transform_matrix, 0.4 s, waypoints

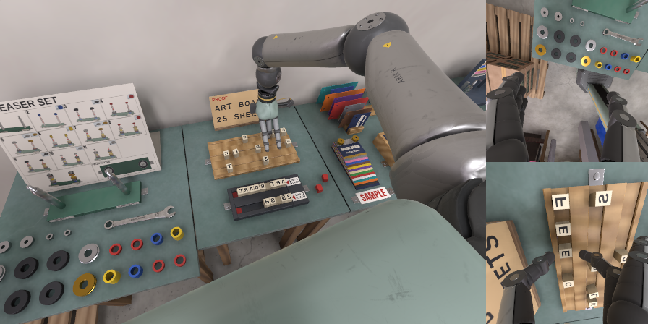R 614 -328 869, -8 1 -100, -98 16 8, 38, tips 0 -29 145, 23 100 131, 0 27 146, -23 102 129. L 347 444 1177, 0 0 -100, 0 -100 0, 126, tips 0 76 145, 23 -74 147, 0 -74 147, -23 -74 147. Base. Head -23 56. Camera 120 -27 1509, 51 -22 -83, -39 -92 0
right matrix: -0.157 -0.984 -0.083 0.614 -0.988 0.157 0.008 -0.328 0.006 0.084 -0.996 0.869; gripper: 0.038; thumb: 0.000 -0.029 0.145; index: 0.023 0.100 0.131; middle: 0.000 0.027 0.146; ring: -0.023 0.102 0.129
left matrix: 1.000 -0.002 -0.003 0.347 -0.002 -1.000 -0.002 0.444 -0.003 0.002 -1.000 1.177; gripper: 0.126; thumb: 0.000 0.076 0.145; index: 0.023 -0.074 0.147; middle: 0.000 -0.074 0.147; ring: -0.023 -0.074 0.147
base: 0.000 0.000 0.000
head: -0.402 0.978

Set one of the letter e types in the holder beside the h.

right matrix: -0.156 -0.984 -0.083 0.615 -0.988 0.156 0.007 -0.328 0.006 0.083 -0.997 0.856; gripper: 0.026; thumb: 0.000 -0.023 0.145; index: 0.023 0.102 0.129; middle: 0.000 0.021 0.146
left matrix: 1.000 -0.002 -0.002 0.347 -0.002 -1.000 -0.002 0.444 -0.002 0.002 -1.000 1.177
head: -0.400 0.977
